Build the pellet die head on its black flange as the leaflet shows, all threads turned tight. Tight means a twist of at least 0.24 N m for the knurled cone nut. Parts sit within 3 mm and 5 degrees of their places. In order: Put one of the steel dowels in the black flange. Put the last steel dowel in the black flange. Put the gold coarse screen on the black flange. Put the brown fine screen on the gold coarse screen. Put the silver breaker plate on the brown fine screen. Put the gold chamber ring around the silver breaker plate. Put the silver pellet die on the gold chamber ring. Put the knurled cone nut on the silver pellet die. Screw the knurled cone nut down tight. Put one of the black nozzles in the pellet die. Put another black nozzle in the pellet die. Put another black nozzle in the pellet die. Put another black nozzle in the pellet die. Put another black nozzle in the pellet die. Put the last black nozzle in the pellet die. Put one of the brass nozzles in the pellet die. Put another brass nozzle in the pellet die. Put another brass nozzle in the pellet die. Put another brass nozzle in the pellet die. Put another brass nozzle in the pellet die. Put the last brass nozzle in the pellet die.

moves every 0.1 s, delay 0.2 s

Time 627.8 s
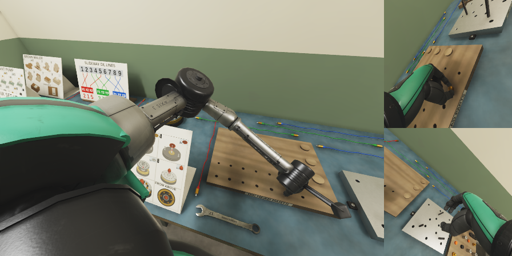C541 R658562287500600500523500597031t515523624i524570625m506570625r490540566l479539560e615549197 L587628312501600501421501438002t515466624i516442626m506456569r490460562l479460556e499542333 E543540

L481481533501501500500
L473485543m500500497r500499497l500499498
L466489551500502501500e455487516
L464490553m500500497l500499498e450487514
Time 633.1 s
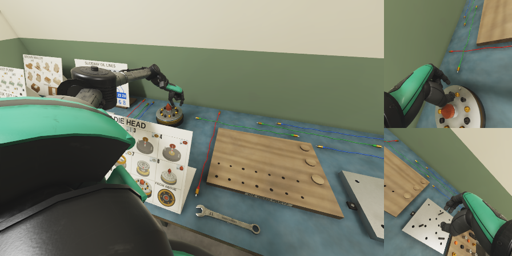C541 R658563287500600500523500597031t515523624i524570625m506570625r490540566l479539560e616549197 L480605425501600500410501455013t514473624i515433626m507456571r490460562l478460557e437540338 E543540

L490469463l500500501
L483475472r500501501
L484482483
L489488491l501501501
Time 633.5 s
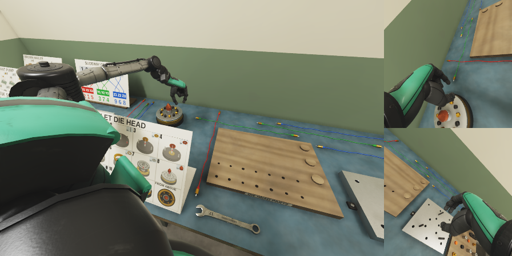C541 R658563287500600500523500597031t515523624i524570625m506570625r490540566l479539560e616549198 L484591410502600501411502455013t514473624i515433626m507457574r490459565l478460558e419535329 E543540

L496493497
hold
L500499500
hold
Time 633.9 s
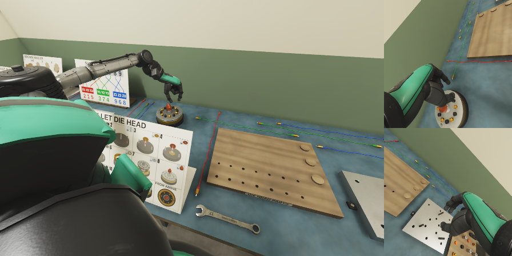C541 R658563287500600500523500597031t515523624i524570625m506570625r490540566l479539560e616549197 L479586405502600501410502455013t514473624i515433626m507457574r490460566l479461560e414535324 E543540

hold
hold
hold
hold
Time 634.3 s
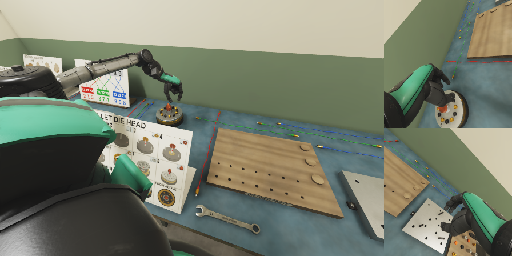C541 R658563287500600500523500597031t515523624i524570625m506570625r490540566l479539560e616549197 L479586405502600500410502456013t514473624i515433626m507457574r490460566l479461560e414535324 E543540

hold
hold
hold
hold
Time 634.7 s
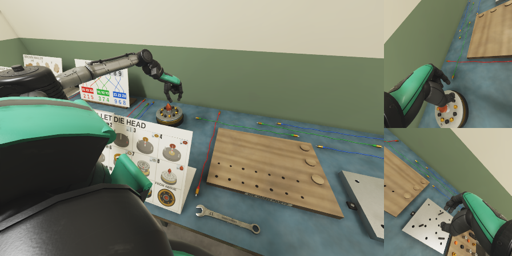C541 R658563287500600500523500597031t515523624i524570625m506570625r490540566l479539560e616549197 L479586405502600500410502456013t514473624i515433626m507457574r490460566l479461560e414535324 E543540

done
